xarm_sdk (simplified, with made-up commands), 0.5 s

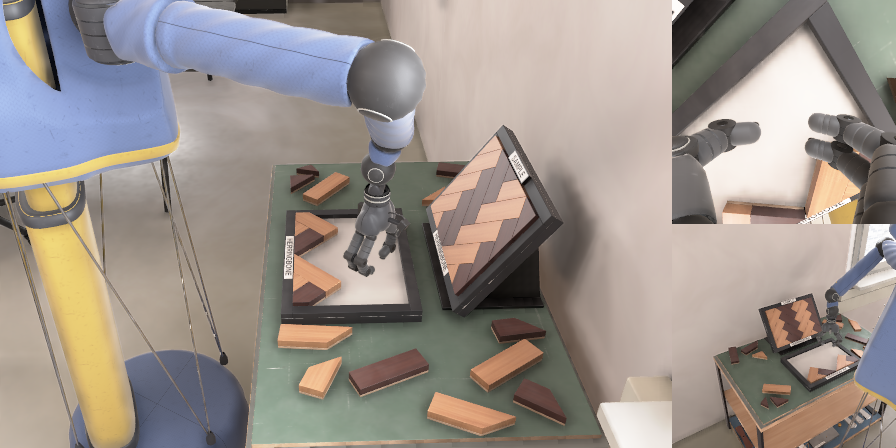R 561 -356 95, 0 1 -100, -87 -50 0, 48, tips 0 -36 159, 15 34 160, -15 34 160. Base. Camera 19 -1576 1094, 29 78 -55, 94 -34 0
arm.set_servo_cartesian([561.2, -356.2, 94.6, -179.9, 0.5, -60.2])
arm.set_gripper_position(265)
arm.move_thumb(0.0, -35.8, 158.8)
arm.move_index(15.2, 34.2, 160.1)
arm.move_middle(-15.2, 34.3, 160.2)
base.move(0.0, 0.0, 0.0)

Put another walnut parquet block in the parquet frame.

arm.set_servo_cartesian([595.5, -497.6, 92.4, -179.7, 0.0, -58.1])
arm.set_gripper_position(267)
arm.move_thumb(0.0, -35.9, 158.6)
arm.move_index(15.2, 33.8, 160.1)
arm.move_middle(-15.2, 33.9, 160.2)
